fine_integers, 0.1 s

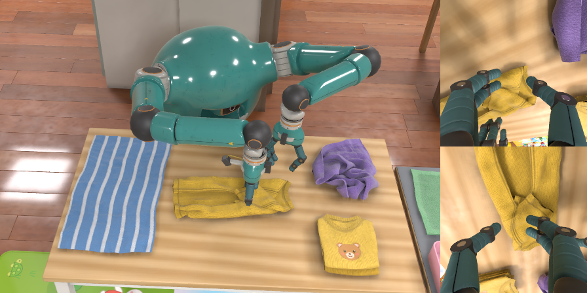R 576 -77 855, -9 2 -100, -87 48 9, 42, tips 0 -30 145, 12 29 147, -12 29 147. L 499 56 856, 1 -6 -100, 75 66 -3, 42, tips 0 30 146, 12 -29 146, -12 -29 146. Base. Camera 1518 -526 1993, -68 26 -68, 34 94 2
57559,-7699,85543,15579,-26454,-988,4167,0,-2997,14546,1151,2884,14675,-1152,2877,14697,49874,5640,85632,12830,28336,-747,4215,0,3027,14552,1151,-2893,14648,-1152,-2904,14647,0,0,0

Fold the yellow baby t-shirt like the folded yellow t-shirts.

58535,-6772,85443,13419,-27538,-1015,4145,0,-2979,14542,1151,2896,14668,-1151,2889,14691,50096,5646,85332,11900,28555,-612,4214,0,3054,14548,1151,-2859,14642,-1151,-2916,14640,-2,16,0
